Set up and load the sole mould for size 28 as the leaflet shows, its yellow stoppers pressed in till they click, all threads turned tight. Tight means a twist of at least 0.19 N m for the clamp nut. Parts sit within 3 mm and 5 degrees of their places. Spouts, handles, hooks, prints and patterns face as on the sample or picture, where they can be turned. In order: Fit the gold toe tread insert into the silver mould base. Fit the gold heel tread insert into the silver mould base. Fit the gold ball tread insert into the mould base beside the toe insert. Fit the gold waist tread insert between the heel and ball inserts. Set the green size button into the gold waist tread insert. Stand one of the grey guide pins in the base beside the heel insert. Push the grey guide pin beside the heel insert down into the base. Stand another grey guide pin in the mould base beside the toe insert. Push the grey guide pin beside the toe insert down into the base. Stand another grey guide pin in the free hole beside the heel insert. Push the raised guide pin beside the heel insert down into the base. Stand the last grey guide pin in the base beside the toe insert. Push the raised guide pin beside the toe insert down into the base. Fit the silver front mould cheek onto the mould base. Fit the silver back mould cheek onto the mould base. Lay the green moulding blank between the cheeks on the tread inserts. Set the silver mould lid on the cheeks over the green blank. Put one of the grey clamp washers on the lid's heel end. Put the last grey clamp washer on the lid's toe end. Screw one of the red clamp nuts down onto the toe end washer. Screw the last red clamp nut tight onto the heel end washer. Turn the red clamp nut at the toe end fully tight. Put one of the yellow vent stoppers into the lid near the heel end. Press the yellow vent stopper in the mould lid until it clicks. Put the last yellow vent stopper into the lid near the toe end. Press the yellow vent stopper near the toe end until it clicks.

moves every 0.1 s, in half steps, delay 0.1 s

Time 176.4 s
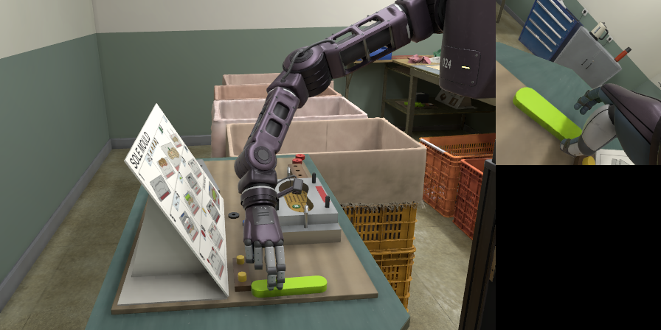C520 R509608413501599484510484402049t512509604i520570605m505571605r492534555l482533550e532534491

Re513528511
Re517538511
R502500500500500500500e519538510
Re521540508
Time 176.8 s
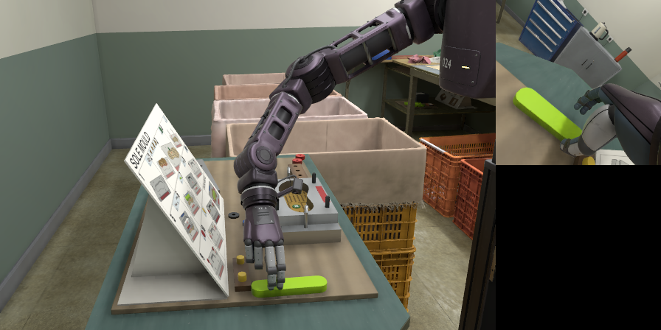C520 R509608413502599484510484402049t512509604i520570605m505571605r492534555l482533550e535540493

Re524540504
Re522534502
hold
hold
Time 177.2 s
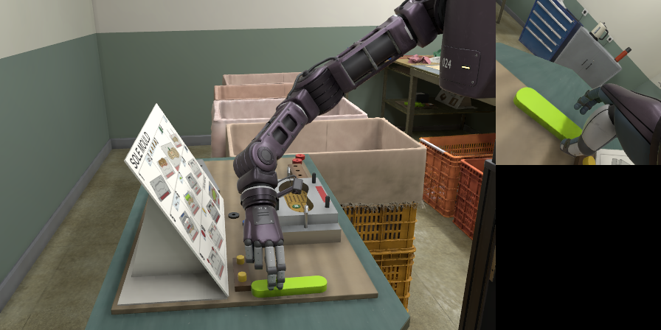C520 R509608413502599484510484402049t512509604i520570605m505571605r492534555l482533550e538546494

hold
R502510498t500503500i500498500m500498500
R502520500t501505500
R502524500t501515499i500493500m500493499r500500498l501500498
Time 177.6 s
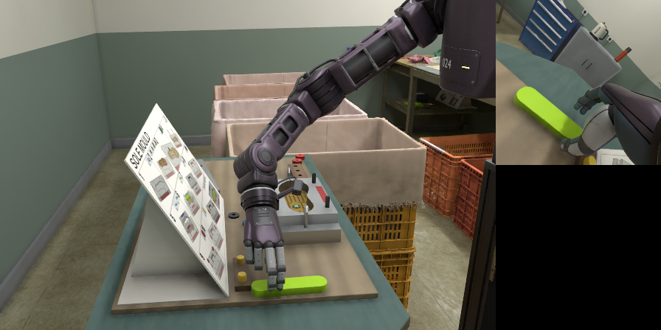C520 R509610413502599484510484402046t512511604i520569605m505569605r492534555l482533550e539547493

R500520500t500505500i500497500m500497500r500499500l501500500
Rt500497500i501500500m500499500r500500501
Ri500502500r500500501l500500501
Ri500502500
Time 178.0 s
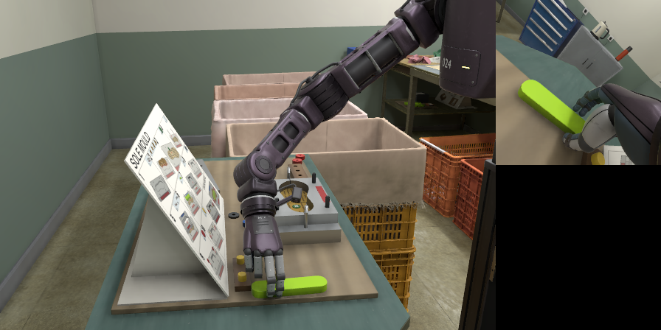C520 R508612413502599484510484402040t513514604i520567605m505567605r492534556l482533550e540549491

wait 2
R502500500t500498500
Rt500505500i500495500m500495500
hold
Ri500495500
R502500498t500504500i500494500m500495500
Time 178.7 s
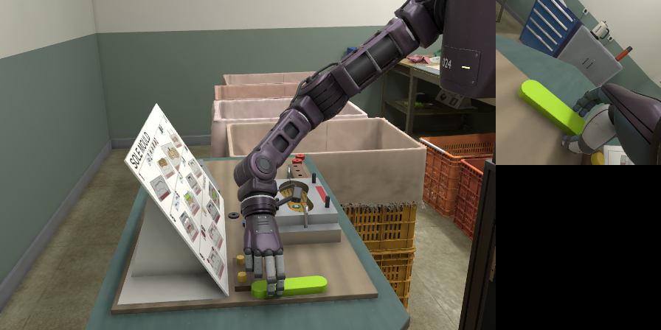C520 R508612413502599484510484402035t513515604i520563606m505563605r492534556l482533550e540549492

Rt500504500i500495500m500495500
Ri500494500
Rt500499500i500499500m501500500
Rt500507499i500496499m500497499r500500499l500500499
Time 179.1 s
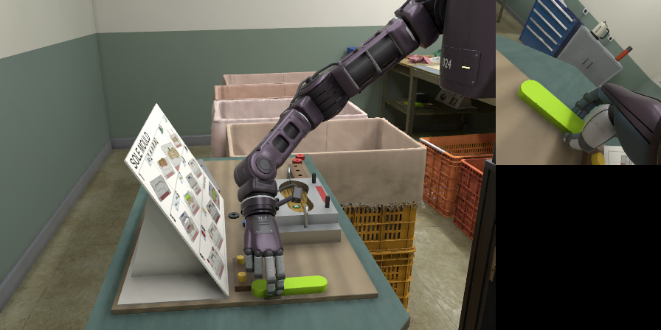C520 R509612413502599484510484402030t513517604i520559606m505559605r492534556l482533550e540549492

Rt501516497i499492498m500493498r500500497l500500498
Rt502522494i499489497m500490496l501500498
Rl501500498
Rt502521494i499488497m500490497r500500498l501500498
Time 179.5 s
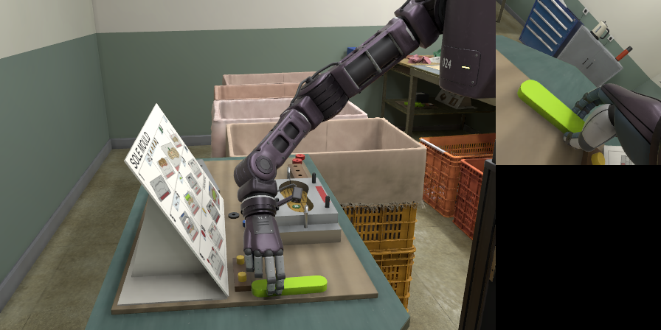C520 R509612413502599484510484402027t513519604i520558605m506558605r492534553l483533548e540549492

Rr500500498
Rr500500498l500500498
Rr500500498l500500498
hold
Rr500500498l500501498
hold
hold
Rt502521494r500501499l500501499
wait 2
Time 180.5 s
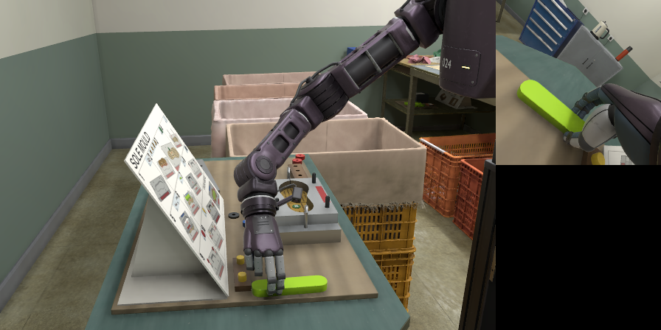C520 R509612413502599484510484402027t513519604i521558605m506558605r492534548l482535543e540549492

R504484500
R506464502500504500500m499490496r499501499
R515446511500514502500
R526442520502526500500
R537446535500534500500
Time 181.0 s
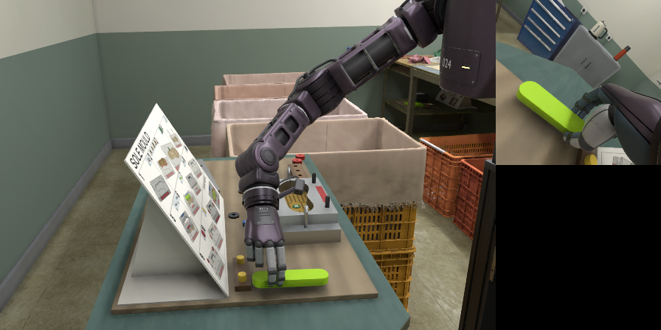C520 R510606414500599484504484401027t513518604i521558605m505558605r491535547l482535543e537544501

R538452547500538498500
R535458563498542498500
R528460573500542498500
R521464586500542500500
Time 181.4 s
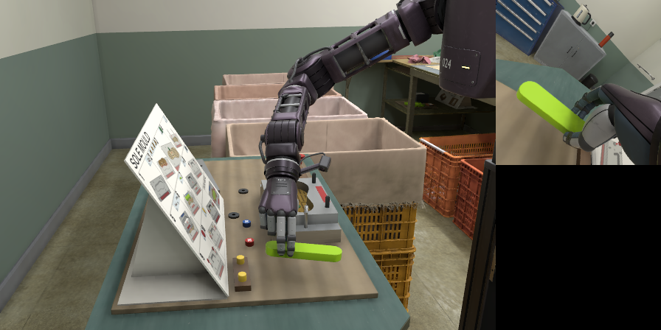C520 R516597424496599485479484403027t513518604i521558605m505558605r491535547l482535543e539542519

R517464592500542500500
R514468597500542500500
R514470599500542498500
R512474601502540498500t503522494m499491497r500501499
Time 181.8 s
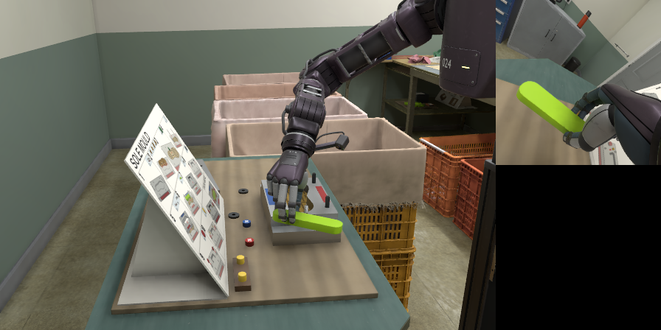C520 R519590443492599486454484413027t513518604i521558605m505558605r491535547l482535543e549544536

R512476601502542498500
R512480597502542500500
R513486591500542500500
R511494585500540500500
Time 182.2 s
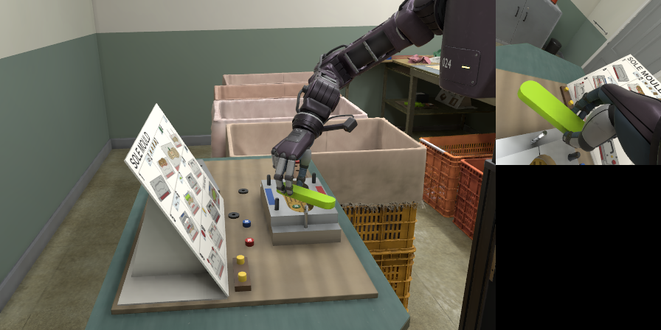C520 R522586462489599489431485429027t514518605i520558605m505558605r491536547l482535543e561541550

R510500575500540498500
R509506567502540498500
R507510559502542500500
R508514553502540500500
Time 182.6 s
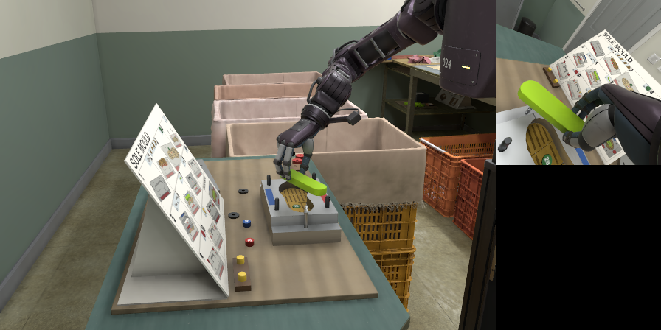C520 R523586477488599492415486450027t514518605i520558605m505558605r491536547l482535543e570540557

R506518549500540500500e525500514
R506522547500542500500e521502510
R506526545500542500500
R507532541502536498500
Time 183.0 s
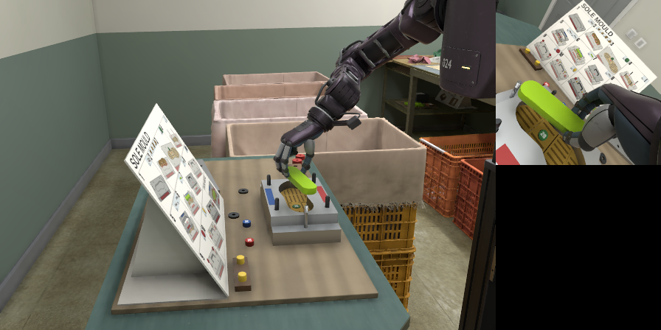C520 R525590487486599496404485475027t514518605i520558605m505558605r491536547l482535543e574540559

R505536535502530498500
R502536520500520500500
R501530508500510500500
R500518500
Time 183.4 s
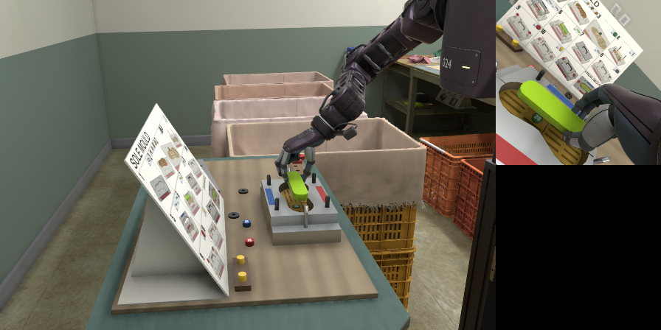C520 R525596493486599498401486493027t514518605i520558605m505558605r491536547l482535543e577543559

R502508500
hold
hold
hold
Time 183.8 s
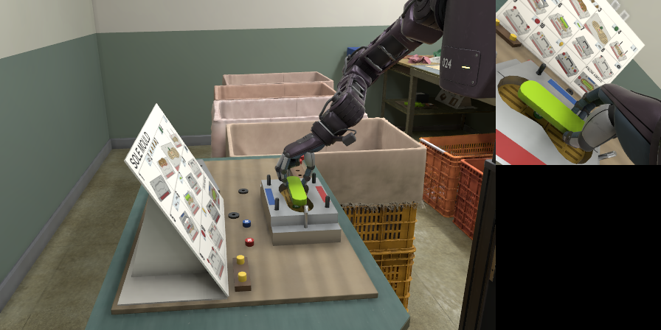C520 R526598494486599499401486493027t514518605i520558605m505558605r491536547l482535543e578543558

hold
hold
R498498496
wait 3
R498502498498500500500t501522494i498488497m500491498
R498504498496498498500
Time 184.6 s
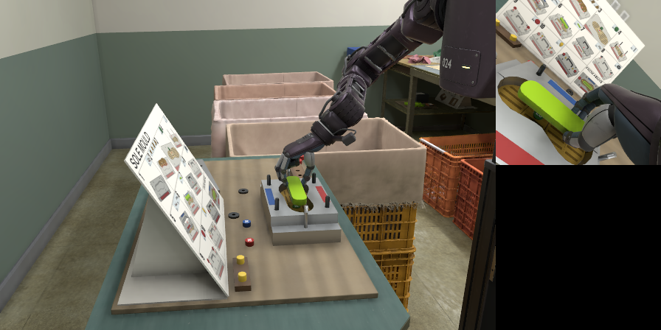C520 R525598493486599499401486493027t514518605i520558606m505558605r491536547l482535543e577543558

R498504500496498498500
R498502500496496498500
R498500500498498498500
hold
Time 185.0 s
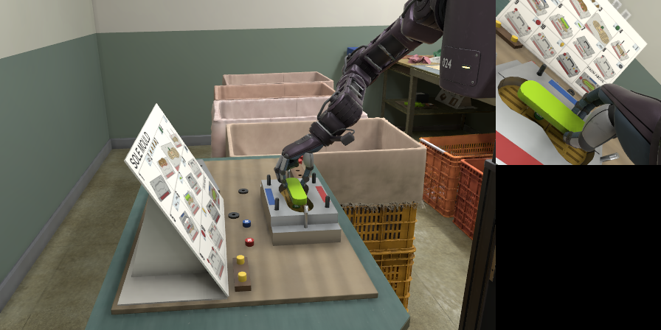C520 R525598493488599496401487492027t513519605i520558606m505558606r491536547l482535543e577542559

R500500498
hold
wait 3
R500500496
R500502496
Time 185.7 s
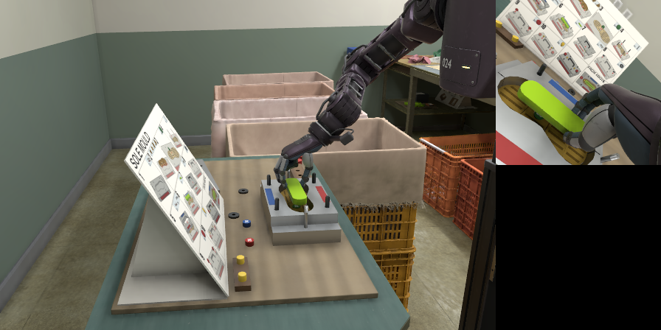C520 R525599493488599496401488492027t513519605i520558606m505558606r491536547l482535543e577542559

R500506498
R502508498
R502510498
R500510498
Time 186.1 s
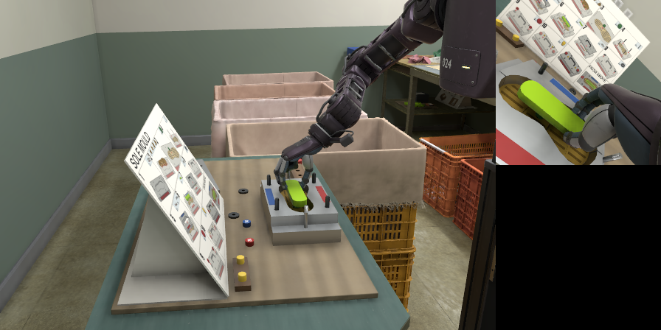C520 R525600493488599496401488492027t513519605i520558606m505558606r491536547l482535543e578543559

R500510498
R500510498
R500510498
R500510498
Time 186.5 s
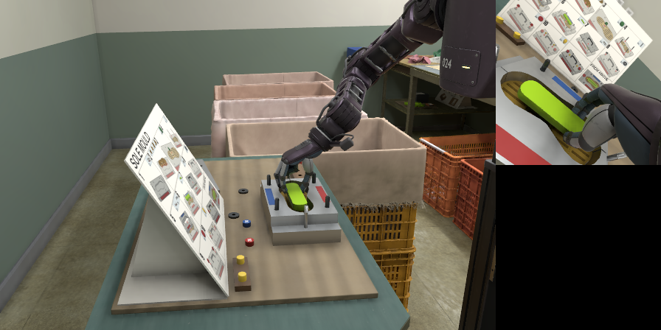C520 R525602493488599496401488492027t513519605i520558606m505558606r491536547l482535543e578544558

R500510498
R500510498
hold
R500498498
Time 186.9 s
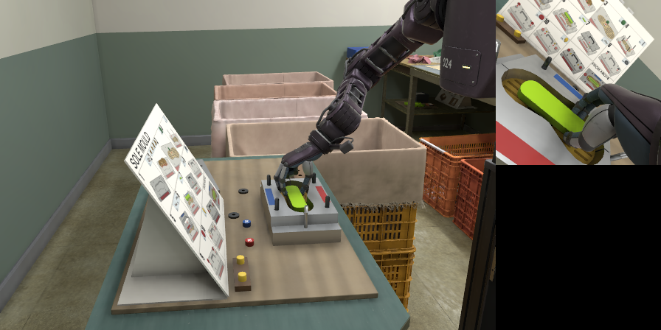C520 R525603493488599496401487492027t513518605i520558606m505558606r491536547l482535543e578545558

hold
hold
hold
hold
hold
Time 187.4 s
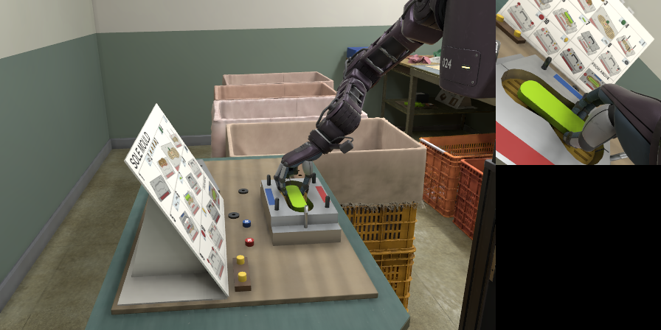C520 R525603493488599496401488492027t513518605i520558606m505558606r491536547l482535543e578545558

R500500500t501513497i499494498m500495498
Rt500501500i500499500m500499500
Rt500498500i500502500m500502500
Rt500496500i500504500m500504500
Rt500496500i500506500m500506500r500500501l500500501
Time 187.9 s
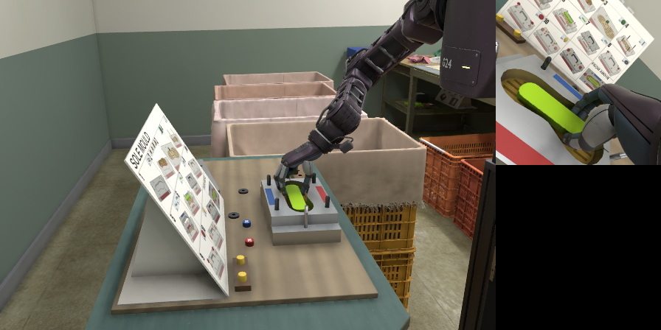C520 R525603493488599496401488492031t513516605i520560606m505559606r491536547l482535543e578545558

Rm500506500r500499503
R500500498t500500499i500502500m500506500l500499504
Rt500502500r500498505l500499503
Rt500502500r500500504
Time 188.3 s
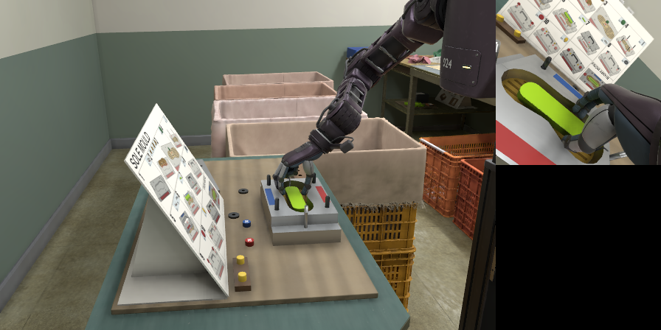C520 R525603493488599496401488492037t513514604i520564606m505563605r491535550l481534546e578544558

Rm500504500r500500502l501499503
Rr500500502
hold
Rm501504501r500500502l500500502
Rr500500502
R498486498
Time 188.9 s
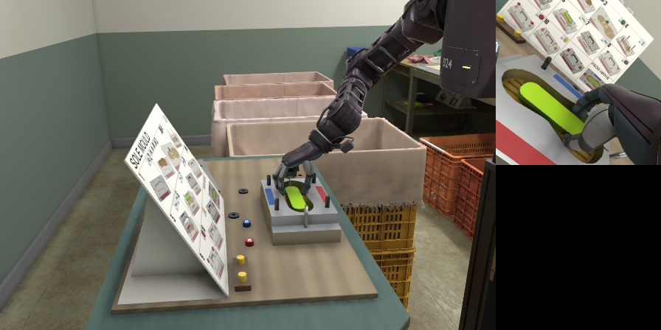C520 R525603493488599496401488492036t513515605i520564606m505564604r491534555l482533550e578544558

R498468498500498500500m500504502
R485444507500492500500m500501501
R470430520500484500500m499498500
R451426534500474500500m500496499
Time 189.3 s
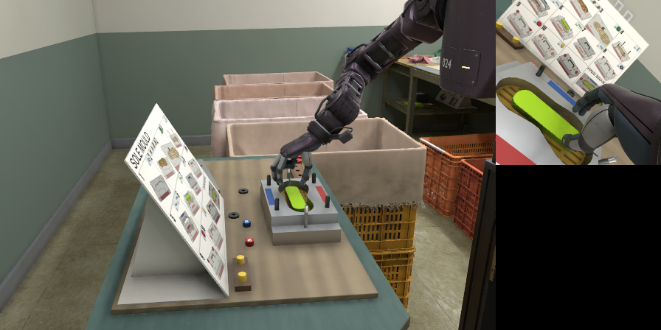C520 R521592496489599495402488485037t513515605i520564606m505566606r491534555l482533550e577538561

R438430545500466500500
R427434554500464500500
R425438556500466500500
R425440558500468500500
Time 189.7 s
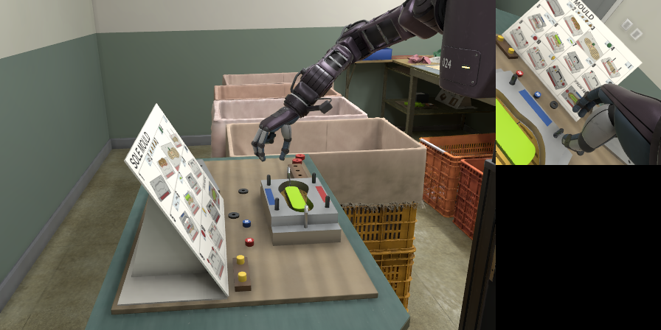C520 R508580506490599493408488463036t513515605i520564606m506564605r491534555l482533550e576523567

R429442556500472500500
R440450547500478500500
R453462534500482500500
R472480518
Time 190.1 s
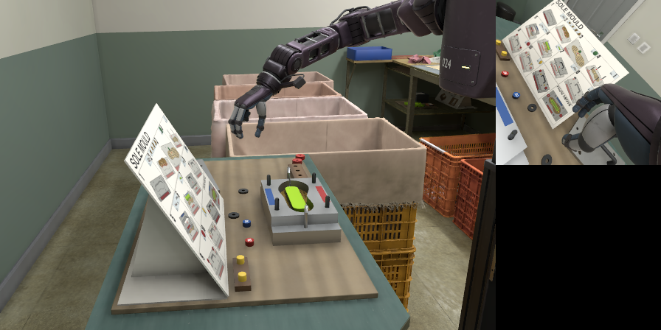C520 R498572515491599492414488451036t513515605i520564606m506563605r491534555l482533550e574516568

R490492505
R500498498500498500500
hold
R502500498
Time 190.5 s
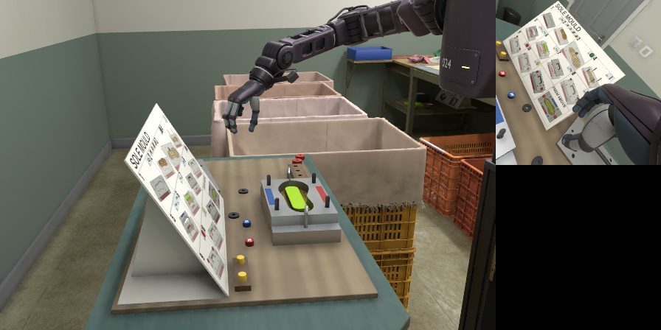C520 R496571516491599491415488449036t513515605i520564606m506563605r491534555l482533550e573516568

hold
hold
hold
R504500498
hold
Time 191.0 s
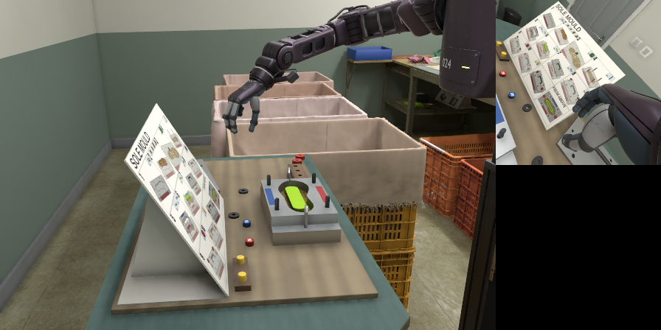C520 R496571516491599491415488449036t513515605i520564606m506563605r491534555l482533550e574516568

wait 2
R500500496
R500508496e500506500
R500522496e500520500
R502538498e500534500
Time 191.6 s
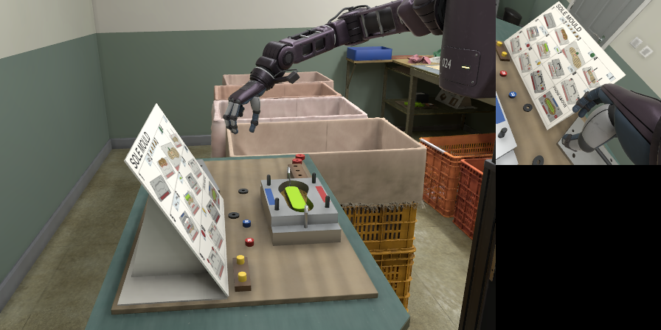C520 R496572516491599491415488449036t513515605i520564606m506563605r491534555l482533550e574517568

R502552498e500546500
R500554498e500548500
R500548498e500546500
R500544498e502544500
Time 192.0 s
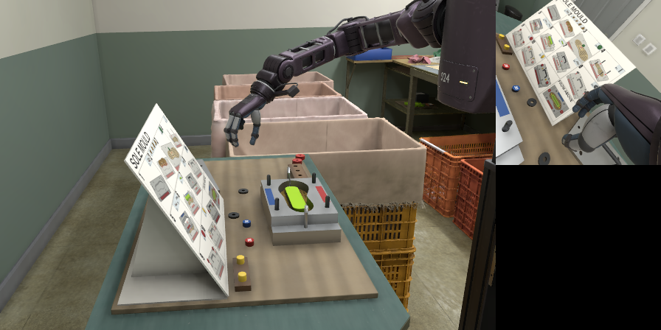C520 R496582516491599491415488449036t513515605i520564606m506563605r491534555l482533550e573526568

R502538498e502540500
R502536498e500538500
R500536498e502538502
R500534498e502540502
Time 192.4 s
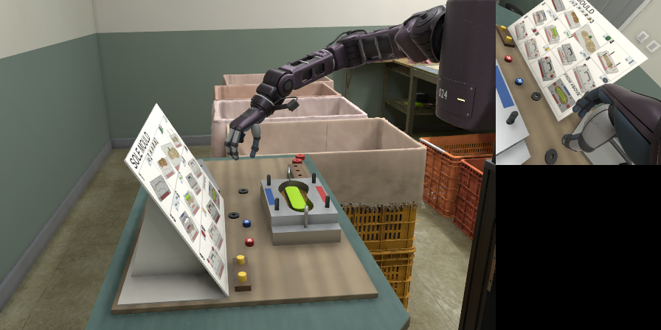C520 R496589516491599491415488449036t513515605i520564606m506563605r491534555l482533550e573534568

R500524498e502532502
hold
R502500498
hold
